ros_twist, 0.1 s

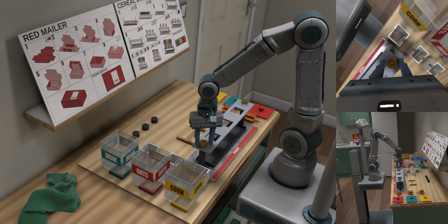R 360 135 162, -3 3 -100, 69 72 0, 41. Base. Camera -115 1111 967, 46 -71 -54, -82 -57 4

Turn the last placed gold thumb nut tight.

twist: {linear: {x: -0.001, y: 0.001, z: 0.000}, angular: {x: -0.08, y: -0.05, z: -0.01}}
gripper: {position: 0.022}
cmd_vel: {linear: {x: 0.000, y: 0.000}, angular: {z: 0.00}}
